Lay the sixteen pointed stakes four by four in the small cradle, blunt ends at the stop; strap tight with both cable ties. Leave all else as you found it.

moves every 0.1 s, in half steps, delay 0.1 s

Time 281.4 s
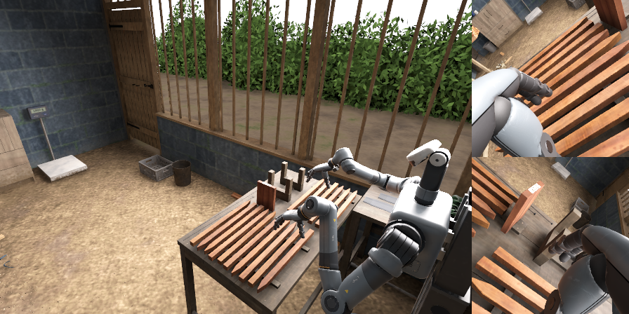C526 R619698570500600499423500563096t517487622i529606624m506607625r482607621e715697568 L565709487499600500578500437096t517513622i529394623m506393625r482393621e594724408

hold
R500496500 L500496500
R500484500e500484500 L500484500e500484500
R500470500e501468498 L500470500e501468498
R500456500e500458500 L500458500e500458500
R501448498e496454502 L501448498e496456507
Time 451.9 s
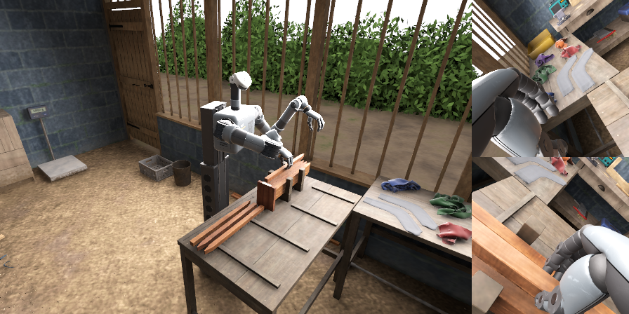C526 R585708641500600500578500438019t517528624i525564625m506563625r486563621e549645568 L641661690516598488422520560032t517477623i526429625m506429624r485428621e568690735

R476524496501500498500
R473526497
R478522497e497508498
R488512499
R496504499
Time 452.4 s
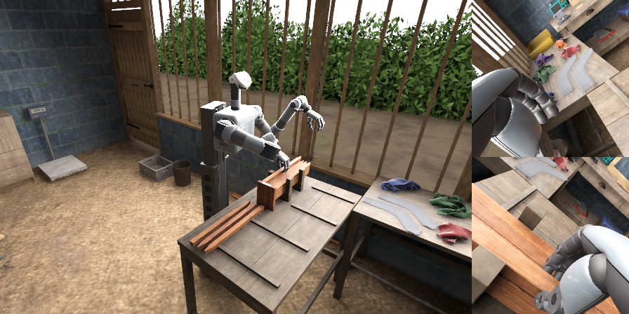C526 R580713640501600501578500438019t517528624i525564625m506563625r486563621e547648567 L641661690516598488422520560032t517477623i526429625m506429624r485428621e568690735

hold
hold
R497500498t502521493i499489496m500493497r500498499
R496502499t500507498i500496499m500497499r500499500
Rt500499500i500501500m500501500r500501500
R497500498t500499500i500501500m500501500r500501500
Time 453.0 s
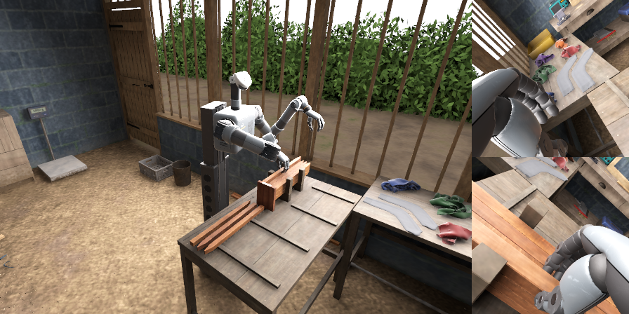C526 R579714640501600501578500438020t517527624i525565625m506564625r486564621e548648567 L641661690516598488422520560032t517477623i526429625m506429624r485428621e568690735

Rt500498500i500502500m500502500r500502500
Rt500498500i500502500m500502500r500503500
Rt500495500i500505500m500506500r499506500
R500494500i500505500
R500474500500502500500t500498500i500503500m500504499e503486499
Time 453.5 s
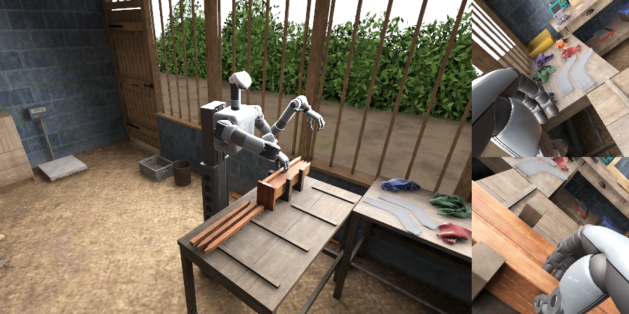C526 R579714640500600501578500438029t517523624i526569625m506569625r485569621e547648567 L641661690516598488422520560032t517477623i526429625m506429624r485428621e568690735

R505452496500504500500e508456498
R522434478500506500500r500501500e503434485
R542428456499506502500
R562446433
R576474416
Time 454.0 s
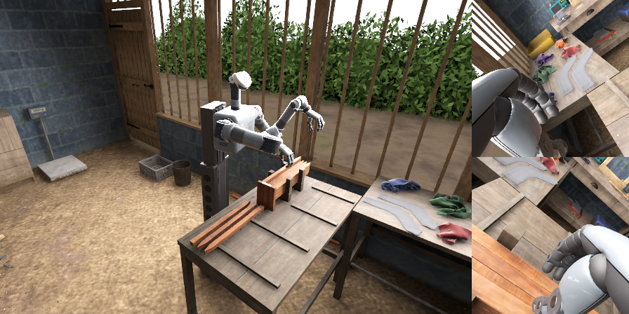C526 R585699633500600500576500435033t517522624i526571625m506572624r485571621e547637563 L641661690516598488422520560032t517477623i526429625m506429624r485428621e568690735

R580492407e463478451
R572502399e460482452
R548508393e449502447
R518516384e435510439
R487522383e420504436
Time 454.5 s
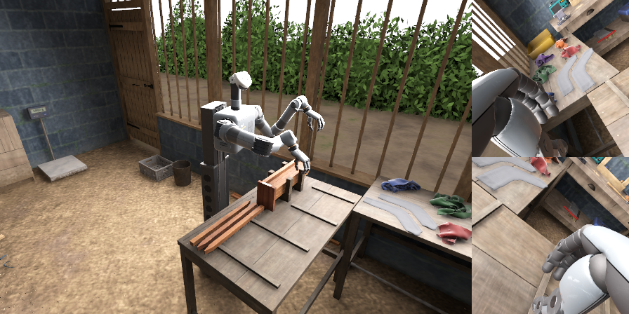C526 R603699603499600500576501435033t517522624i526571625m506572624r485571621e532633545 L642661690516598488422520560032t517477623i526429625m506429624r485428621e568690735

R462526385e410494437
R448526391e401492443
R446526394e397492452
R443528394e396488464
R439528397e395484473
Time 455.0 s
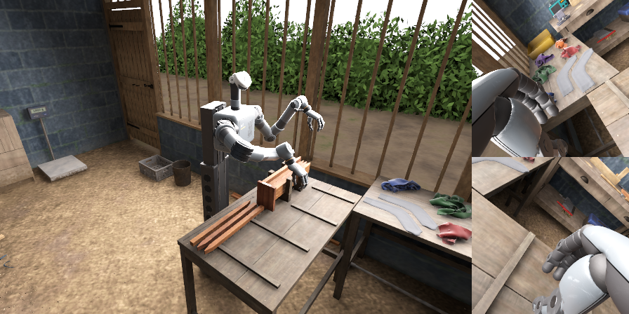C526 R592706576500600501576501435033t517522624i526571625m506572624r485571621e510632534 L641661690516598488422520560032t517477623i526429625m506429624r485428621e568690735

R434526400e394484482
R428524403e395480492
R419524409e393474501
R415524414e400474510
R412522416
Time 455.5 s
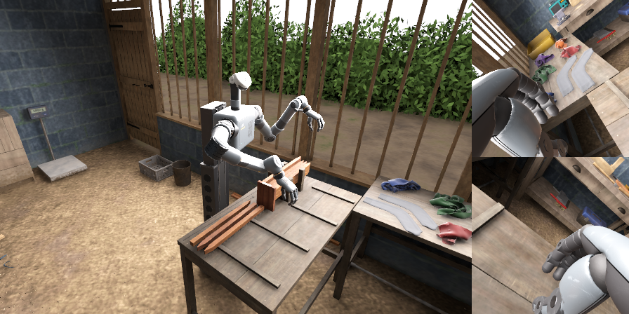C526 R572713549500600501576500435033t517522624i526571625m506572624r485571621e481626530 L641661690516598488422520560032t517477623i526429625m506429624r485428621e568690735

R410522418
R410522418
R409522420
R406522425
R400522438
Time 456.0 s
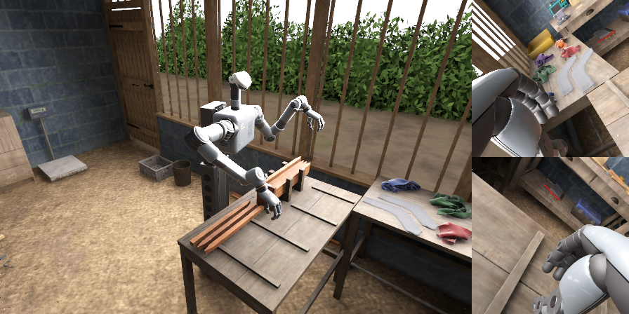C526 R547719527500600500576500435033t517522624i526571625m506572624r485571621e457618536 L641661690516598488422520560032t517477623i526429625m506429624r485428621e568690735

R391522472
R385520510
R392518546499500502500e453472545
R404522568
R424538567
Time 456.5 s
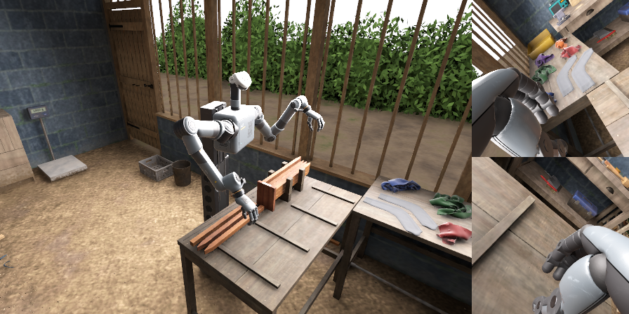C526 R518724527500600499575500434033t517522624i526571625m506572624r485571621e444609548 L641661690516598488422520560032t517477623i526429625m506429624r485428621e568690735

R440556554e509510487
R466558530502498501500e528522468
R486550510
R499528502
R502508501
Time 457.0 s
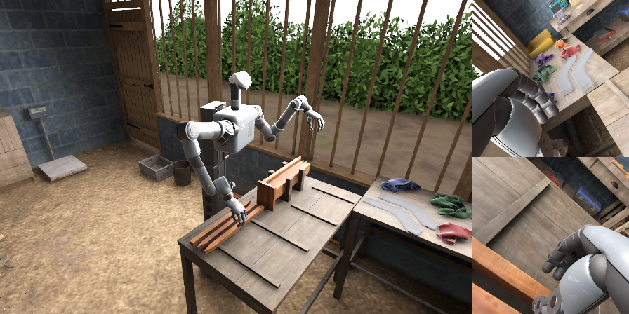C526 R507737537500600500576500435033t517522624i526571625m506572624r485571621e445612545 L641661690516598488422520560032t517477623i526429625m506429624r485428621e568690735

hold
hold
hold
hold
R501500498
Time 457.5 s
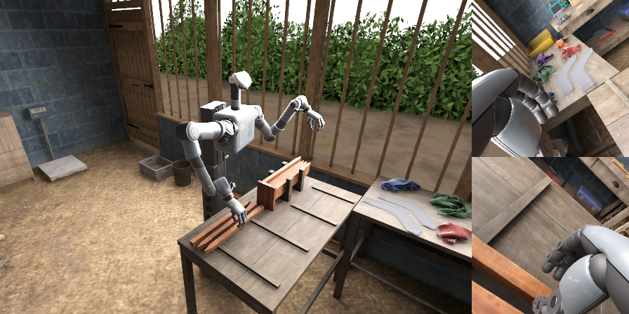C526 R507737537500600500576500435033t517522624i526571625m506572624r485571621e446613544 L641661690516598488422520560032t517477623i526429625m506429624r485428621e568690735

hold
hold
R500514500
R502530501
R504532498
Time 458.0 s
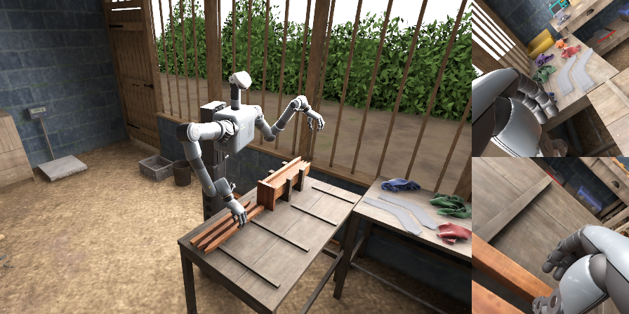C526 R508739537500600500576500435033t517522624i526571625m506572624r485571621e447614543 L641661690516598488422520560032t517477623i526429625m506429624r485428621e568690735

R506526494
R505514496
hold
Rt499501500
hold
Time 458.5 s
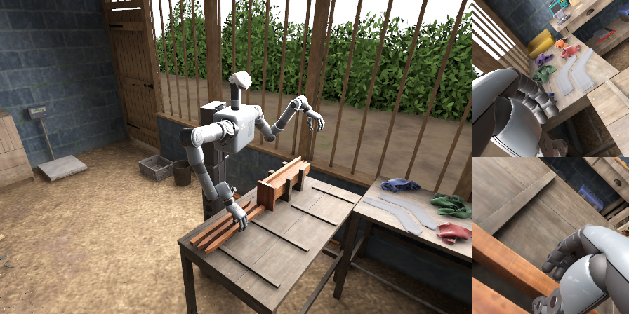C526 R509744536500600500576500435033t517522624i526571625m506572624r485571621e451618540 L641661690516598488422520560032t517477623i526429625m506429624r485428621e568690735

Rt500501500
hold
R499500502
R497500501
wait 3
Rt500506500i499494500m500495500r501494500
Rt500511500i499489500m500489500r501489500
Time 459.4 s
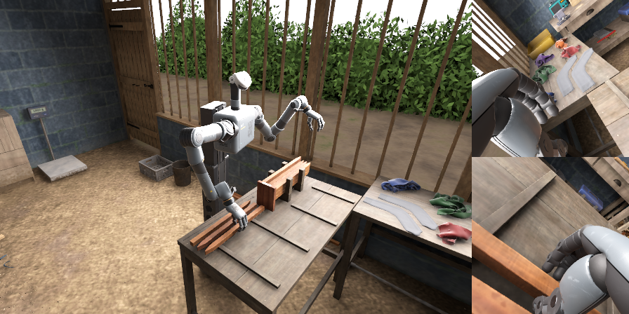C526 R508744536500600500576500435032t517522624i526571625m506572624r485571621e451618540 L641661690516598488422520560032t517477623i526429625m506429624r485428621e568690735

Rt500506499i500497499m500499500r501494500
Rt501514496i500495498m500499499
Rt503527489i499488495m500497497
Rt504533485i499482493m500493496r500496498
Rt504530487m500493497r501492497
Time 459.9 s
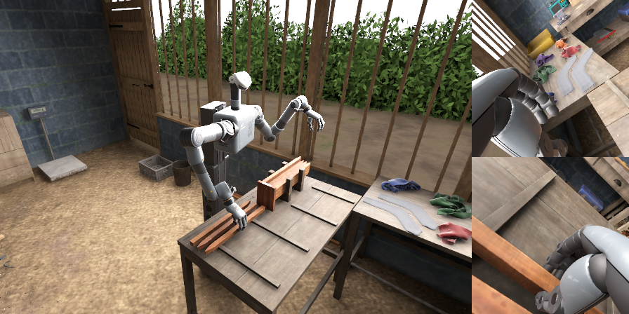C526 R508744536500600500576500435020t517530623i525566624m506567624r486566622e451618540 L641661690516598488422520560032t517477623i526429625m506429624r485428621e568690735

Rt504531486i498478492m500490497
Rr501493498
hold
R502486501t504532486
R503464499
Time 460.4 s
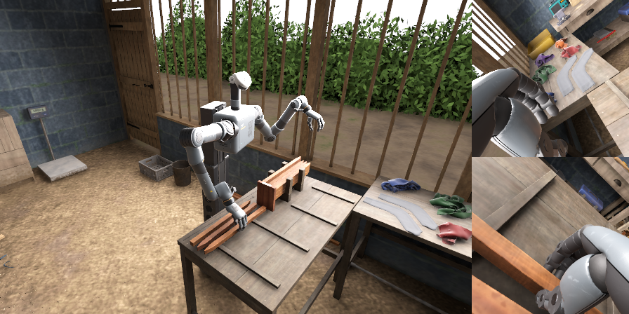C526 R508744536500600500576500435019t517531623i525566624m506566624r486565621e451618540 L641661690516598488422520560032t517477623i526429625m506429624r485428621e568690735

R515444488
R534430470
R557432451
R575446435501500498500
R589456432501498498500
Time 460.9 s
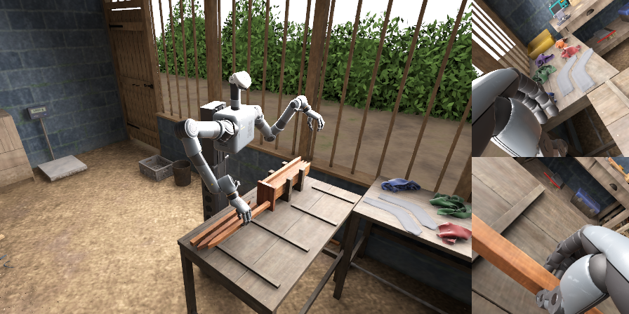C526 R515730530499600500576500435019t517531623i525566624m506566624r486565621e445610546 L641661690516598488422520560032t517477623i526429625m506429624r485428621e568690735

R595452438498494499500
R591442465498488499500
R588428499498480499500
R584418525498472499500
R579416541498468499500
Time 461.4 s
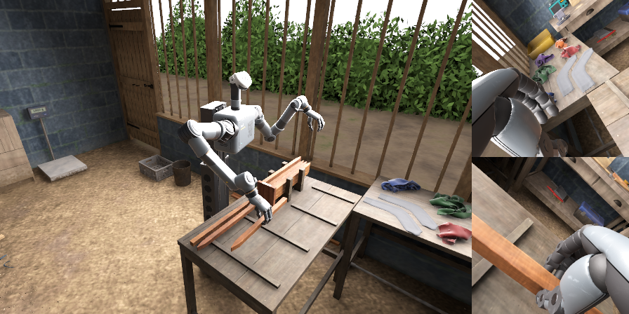C526 R540715519500600501582500442019t517531623i525566624m506566624r486565621e449611543 L641661689516598488422520560032t517477623i526429625m506429624r485428621e568690735

R574424552498462499500
R571440560498452499500
R567460565498446499500
R559480566499446502500
R551492568499446502500
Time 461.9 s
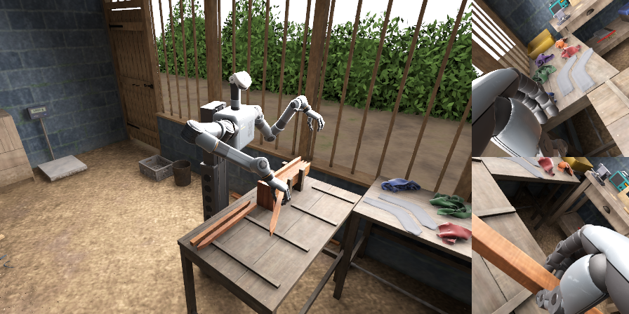C526 R560698533501600500598499479019t517531623i525566624m506566624r486565621e454612540 L641661690516598488422520560032t517477623i526429625m506429624r485428621e568690735

R547498566500444500500
R547500566500444500500
R549498567500444500500
R549498567498444499500
R549498567498444499500e574520483
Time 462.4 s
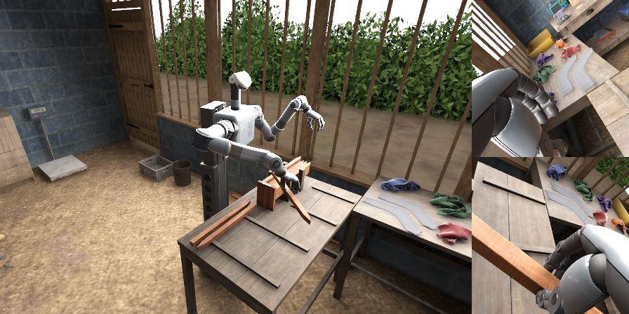C526 R573697552500600500595500531019t517531623i525566624m506566624r486565621e467619533 L641661690516598488422520560032t517477623i526429625m506429624r485428621e568690735

R546500567500444500500
R546498567500444500500
R541500568500444500500
R536498568500444500500
R526498568500444500500
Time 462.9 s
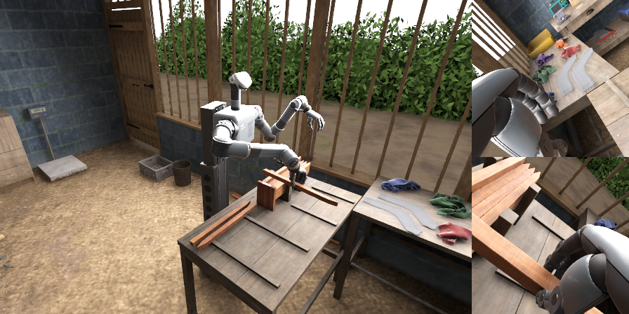C526 R586697570500600500566500576019t517530623i525566624m506566624r486565621e489626530 L641661690516598488422520560032t517477623i526429625m506429624r485428621e568690735

R519498568500444500500
R514500569500444500500e574520516
R511500570500446500500e573514520
R511498570500446500500
R511498570500444500500
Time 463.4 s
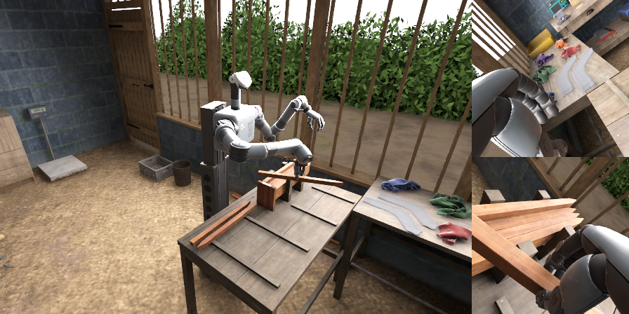C526 R591697589500600500518500598019t517530623i525566624m506566624r486565621e509632533 L641661690516598488422520560032t517477623i526429625m506429624r485428621e568690735

R511498570498444499500
R511500570498444499500
R510498572500446500500e574508552
R507498572500446500500e572504558 Le499500502
R499500577500444500500e566504559
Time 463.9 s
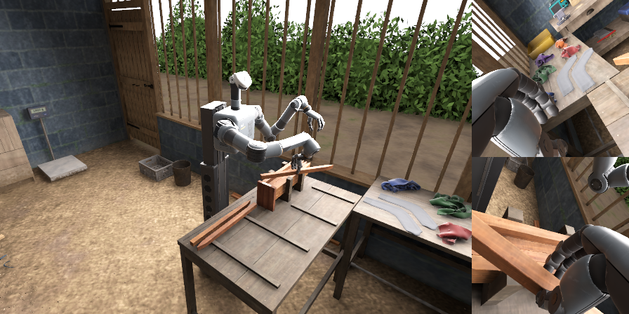C526 R594697608500600500465500594019t517530623i525566624m506566624r486565621e530637544 L641661690516598488422520560032t517477623i526429625m506429624r485428621e568690735

R486500585500444500500
R475504587500450500500
R463524581498460499500
R463538559500474500500
R478542529
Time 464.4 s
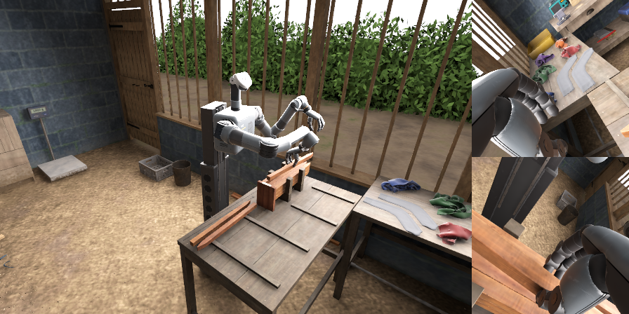C526 R590699630500600500425500567019t517530623i525566624m506566624r486565621e545640560 L642661690516598488422520560032t517477623i526429625m506429624r485428621e569691735

R494534506500498500500e501508506
Rt503532487i498479493r501493498
hold
hold
R499498502501500498500
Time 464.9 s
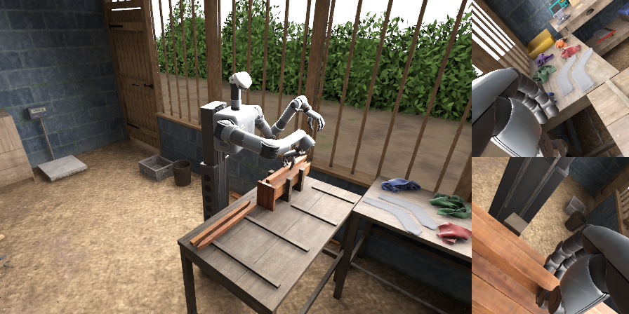C526 R587706634500600500422500563019t517530623i525565624m506566624r486565621e546643562 L641661690516598488422520560032t517477623i526429625m506429624r485428621e568690735

hold
hold
R494502508
R487504515503500499500
R487508513
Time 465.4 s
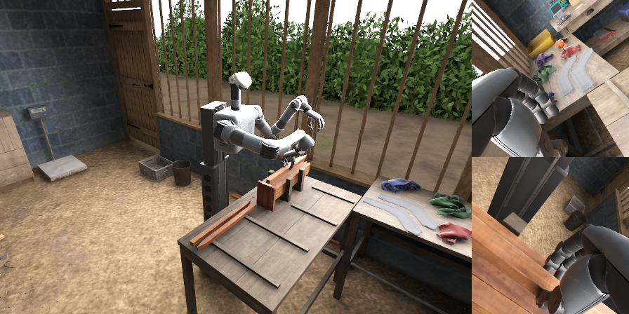C526 R587707635500600500422500563019t516530623i525565624m506565624r486565621e546643562 L641661690516598488422520560032t517477623i526429625m506429624r485428621e568690735

R489510505501500498500
R493508500
hold
hold
hold
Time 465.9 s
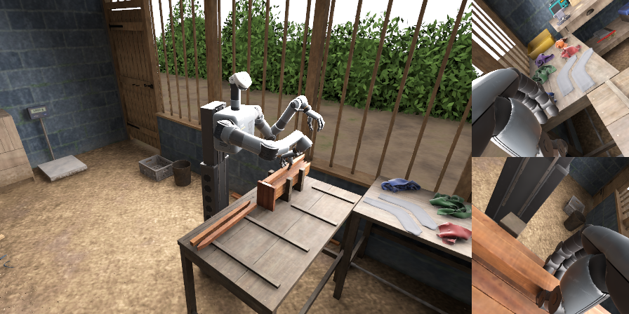C526 R584709636501600501422500563019t517530623i525565625m506565624r486565621e545644562 L641661690516598488422520560032t517477623i526429625m506429624r485428621e568690735

R496498502t502517495i499490497m500496499r500496499
Rt499500500i500499500m500499500r500499500
R498500503504498505500t500499500i500501500m500501500r500501500
R498502503510498514500t500499500i500502500m500502500r500502500
R499506502517500521500t500500499i500502500m500503500r500503500
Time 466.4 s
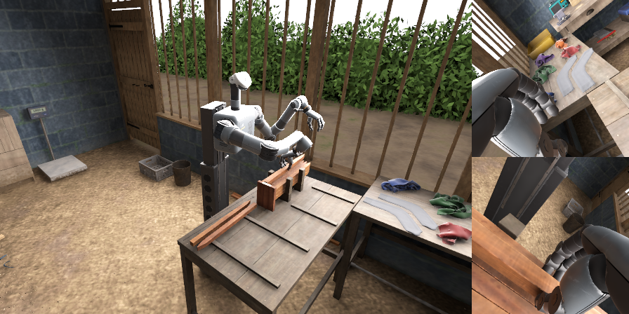C526 R584709637498600503422496562023t516526624i525566625m506566624r486565621e545645562 L641661690516598488422520560032t517477623i526429625m506429624r485428621e568690735

R499508502521500526500t500499499i500503500m500503500r500503500
R498512499523500530500t500495500i500504500m500504500r500505500
R498518499525500531500t501495500m500502500
R498522499522500529500t501495501e506534531
R497526501518498524500m500501500e506528531
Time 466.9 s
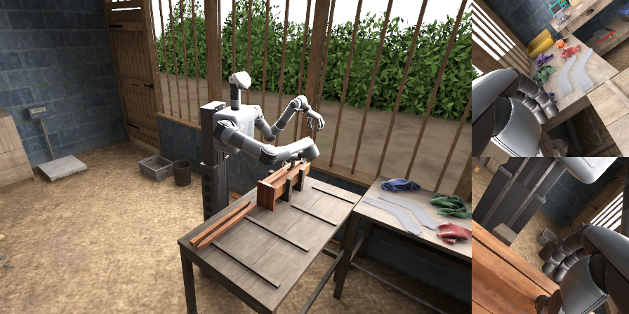C526 R584708637474594524427465558029t516525622i526571625m506570624r485571621e546653567 L641661690516598488422520560032t517477623i526429625m506429624r485428621e568690735

R497526501507498514500t502494502
R497522501498500503500
R494506501490500493500t502489503
R493490503484502484500t502486504
R496464499476504472500t501488503
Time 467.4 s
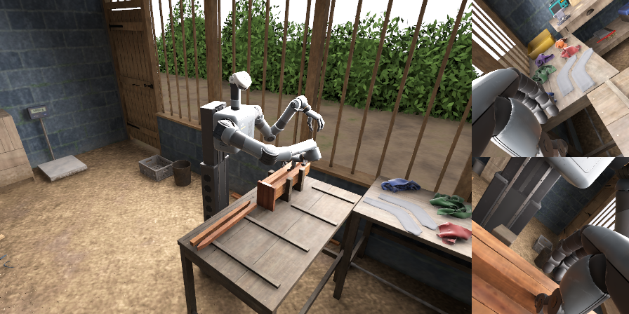C526 R584709637472593523427464558032t517522623i526571625m506571624r485571621e547654569 L641661690516598488422520560032t517477623i526429625m506429624r485428621e568690735

R505440489467508463500t499500500e493426457
R524444461469518467500t499505499e485424454
R541458431477526477500t499506499
R544478406486540488500t500504499
R534494395496552495500
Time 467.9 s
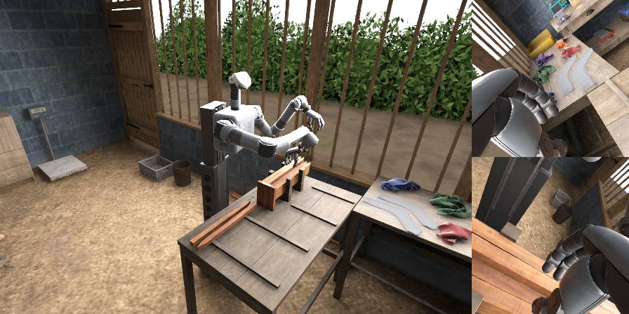C526 R591697626499600500434499575034t517521624i526571625m506571624r485571621e543639558 L641661690516598488422520560032t517477623i526429625m506429624r485428621e568690735

R515500399501560498500
R498500410502564501500e422484433
R488500417502564501500
R488498422500564500500
R488500422500564500500
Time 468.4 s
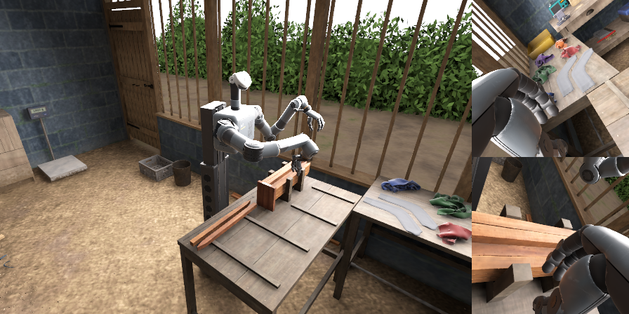C526 R593697600500600500486500599032t517523624i526571625m506571624r485571621e524635540 L641661690516598488422520560032t517477623i526429625m506429624r485428621e568690735

R489500420500564500500
R486500421500562500500e415470472
R481500420501562498500
R476498421501564498500
R469500421500564500500
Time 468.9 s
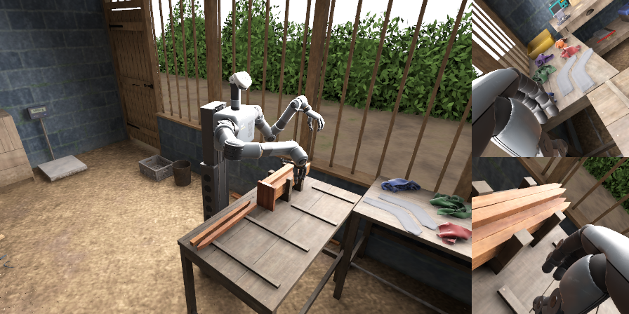C526 R589697578500600500546500589032t517523624i526571625m506571624r485571621e500629531 L641661690516598488422520560032t517477623i526429625m506429624r485428621e568690735

R461500421500562500500
R454500421500564500500
R447498421500564500500
R443500423500564500500
R441500422500564500500
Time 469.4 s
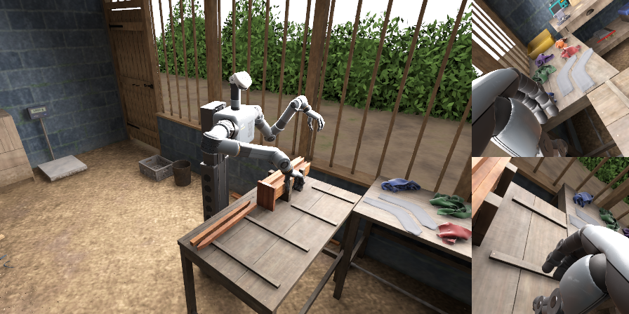C526 R577697557500600500589500546032t517523624i526571625m506571624r485571621e475621531 L641661690516598488422520560032t517477623i526429625m506429624r485428621e568690735

R441500422500564500500
R443502423502564501500
R441504422502564501500
R435516420500562500500
R430530422500560500500
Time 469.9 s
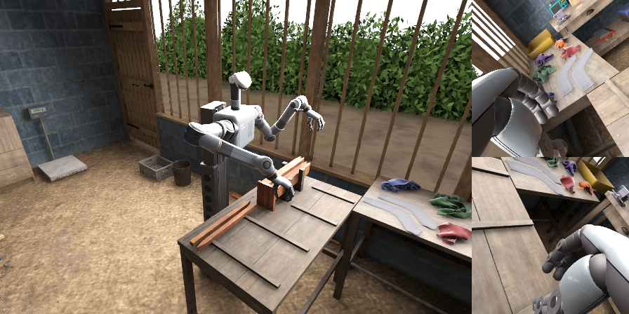C526 R561698535500600500599500487032t517523624i526571625m506571624r485571621e456613539 L641661690516598488422520560032t517477623i526429625m506429624r485428621e568690735

R426548431500556500500
R425564440500548500500
R419576453500540500500
R415576469500532500500
R407566498500524500500
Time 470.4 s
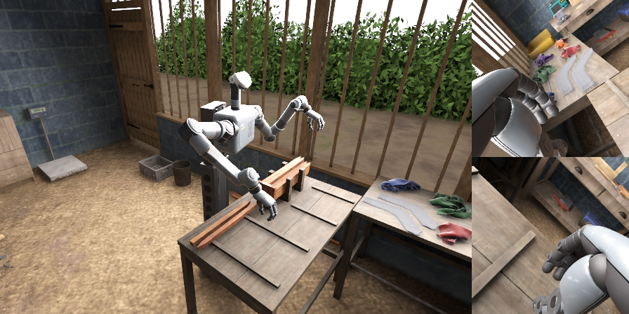C526 R540714518500600500583500444032t517523624i526571625m506571624r485571621e449610543 L641661690516598488422520560032t517477623i526429625m506429624r485428621e568690735

R403550526500518500500
R402530552500512500500e462482535
R410516565e458480541
R448506545
R484502516
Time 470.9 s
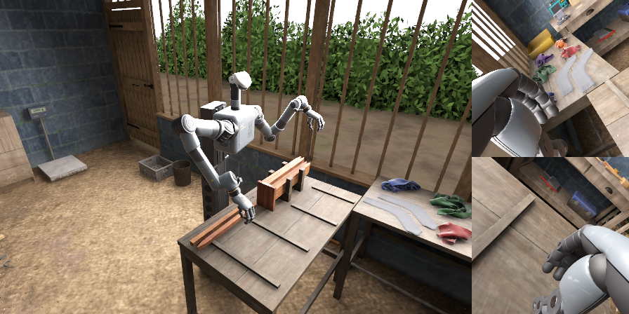C526 R515723529501600499575499434032t517523624i526571625m506571624r485571621e441607550 L641661690516598488422520560032t517477623i526429625m506429624r485428621e568690735

hold
hold
R500500500
hold
R477502520
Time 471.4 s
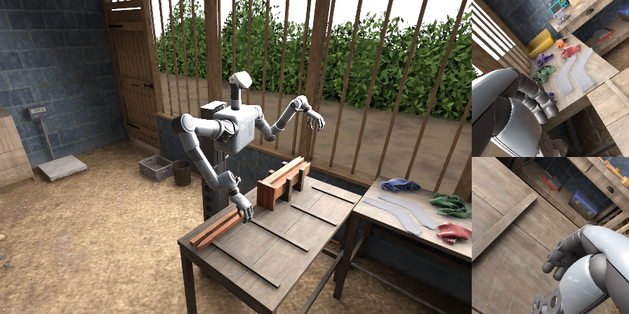C526 R515724529500600500576500435032t517523624i526571625m506571624r485571621e441606551 L641661690516598488422520560032t517477623i526429625m506429624r485428621e568690735

R441510552501500503500
R422526566e486486522
R428546560e509500489
R452556543500498500500e527520463
R479554517e533530455
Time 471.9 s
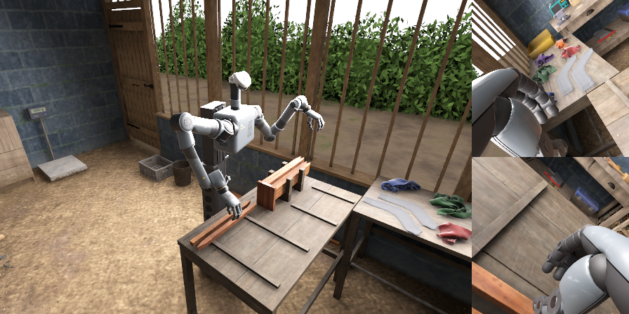C526 R499731542500600499576500435032t517523624i526571625m506571624r485571621e439605554 L641661690516598488422520560032t517477623i526429625m506429624r485428621e568690735

R495538504502498501500
R499518502
R499502502
hold
hold
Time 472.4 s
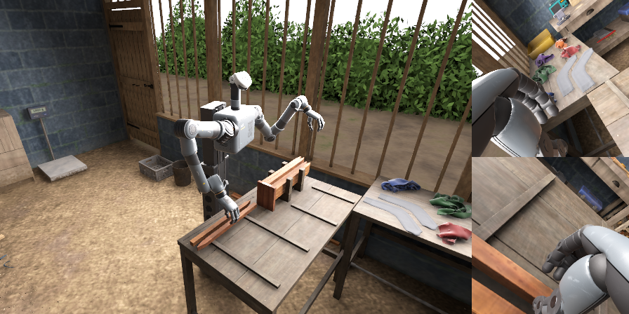C526 R498737544500600500576500435032t517523624i526571625m506571624r485571621e444610547 L641661690516598488422520560032t517477623i526429625m506429624r485428621e568690735

hold
hold
R501500498
R501500498
hold
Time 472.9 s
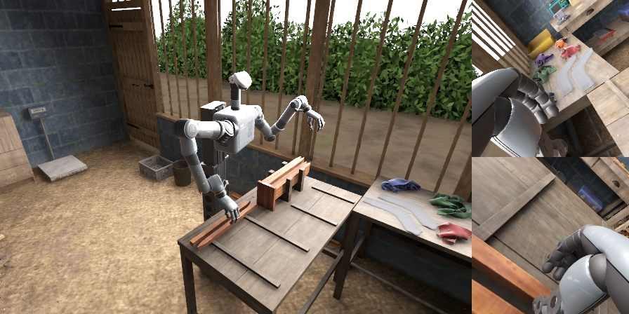C526 R498737543500600500576500435032t517523624i526571625m506571624r485571621e444610547 L641661690516598488422520560032t517477623i526429625m506429624r485428621e568690735

hold
hold
R500516500
R500530500
R502532497
R505526496
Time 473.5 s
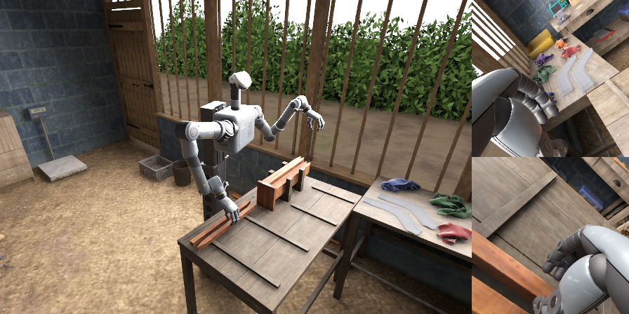C526 R498740543500600500576500436032t517523624i526571625m506571624r485571621e446613544 L641661690516598488422520560032t517477623i526429625m506429624r485428621e568690735

R502516497
R501504498
hold
hold
hold
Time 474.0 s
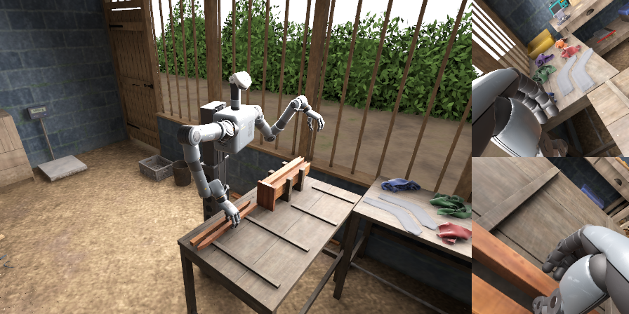C526 R499744543500600500576500435032t517522624i526571625m506571624r485571621e448616542 L641661690516598488422520560032t517477623i526429625m506429624r485428621e568690735

hold
hold
R499500502
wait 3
Rt500505500i499494500m500495501r501494500
Rt500511500i499489500m500490501r501489500
Rt500503500i500497500m500498500r501494500
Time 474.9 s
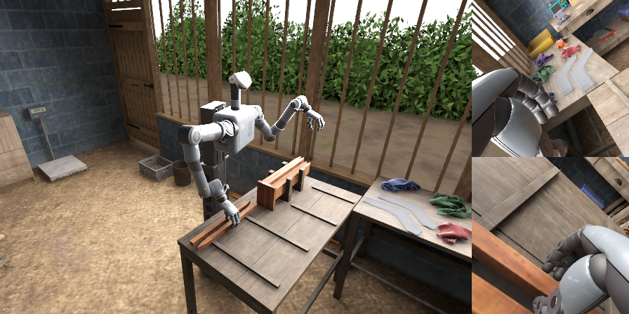C526 R499744543500600500576500435030t517523624i526570625m506571624r485570621e448616542 L641661690516598488422520560032t517477623i526429625m506429624r485428621e568690735

Rt500508498i500498499m500501499
Rt502521493i499491496m500499498
Rt504533486i499483493m500493497r500497499
Ri499482493m500493497r500494498
R500498500t504532486i498478492m500490496r501492497
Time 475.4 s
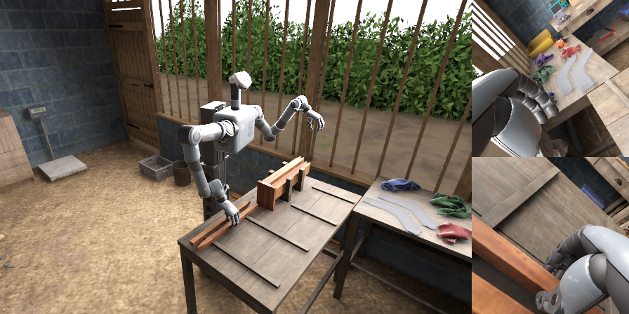C526 R499744543500600500576500435020t517530623i525566624m506567624r486566622e448616542 L641661690516598488422520560032t517477623i526429625m506429624r485428621e568690735

Rm500490497
hold
R500486500r500494498
R501466498
R515448488
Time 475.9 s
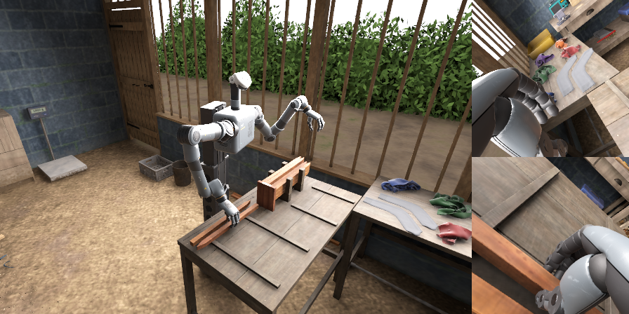C526 R499743543500600500576500435019t517530623i525565624m506565624r486565621e448615542 L641661690516598488422520560032t517477623i526429625m506429624r485428621e568690735

R536432471
R557436451
R575454435
R588468427
R589474425499502497500
